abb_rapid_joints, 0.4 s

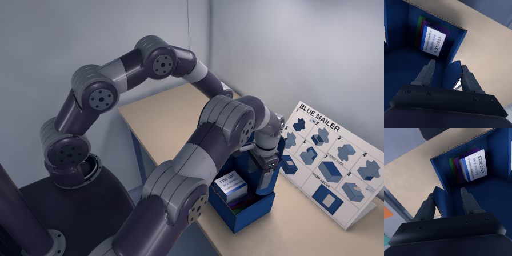R joints -19 64 -8 75 0 50 31, 549 -21 232, -3 0 -100, 22 98 -1, 61. L joints -2 42 23 74 0 38 13, 544 172 230, 6 0 -100, -19 98 -1, 61. Torso joints 906. Base. Camera 77 -409 951, 38 65 -66, 85 -53 -3
T_ROB_R: MoveAbsJ [-18.8,63.9,-7.9,75.3,0.4,49.9,31.0], vmax, fine, tool0;
T_ROB_R: g_MoveTo 60.9;
T_ROB_L: MoveAbsJ [-2.0,41.9,22.6,74.5,-0.1,37.7,13.3], vmax, fine, tool0;
T_ROB_L: g_MoveTo 61.4;
Set_torso [906.3];
Set_base [0.0,0.0,0.0];

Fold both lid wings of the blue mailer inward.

T_ROB_R: MoveAbsJ [-17.8,63.3,-7.5,76.0,0.6,49.8,23.2], vmax, fine, tool0;
T_ROB_R: g_MoveTo 50.9;
T_ROB_L: MoveAbsJ [-1.1,37.8,25.7,79.1,-0.3,29.5,5.9], vmax, fine, tool0;
T_ROB_L: g_MoveTo 51.4;
Set_base [-0.2,0.0,0.0];
